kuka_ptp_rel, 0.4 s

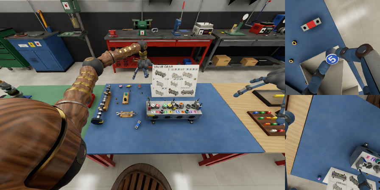R joints 69 101 -80 98 103 -98 -59, 652 -456 303, 0 0 -100, 0 100 0, 195, tips 0 -110 179, 146 0 157, 0 109 179, -146 0 157. L joints 35 88 -87 62 90 -84 -114, 888 278 142, 9 -11 -99, 78 63 0, 25, tips 0 23 178, 131 0 169, 0 -22 178, -130 0 169. Torso joints 267. Base. Head 20 46. Camera 114 27 693, 65 24 -72, 35 -94 0

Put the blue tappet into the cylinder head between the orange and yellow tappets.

L: PTP_REL {A1 0.50, A2 6.36, A3 3.78, A4 4.69, A5 3.94, A6 -5.97, A7 5.04}
L: GRIP(10.8)
L: SET_index({index_x -9.7, index_y 0.0, index_z 5.8})
L: SET_ring({ring_x 9.3, ring_y 0.0, ring_z 5.1})
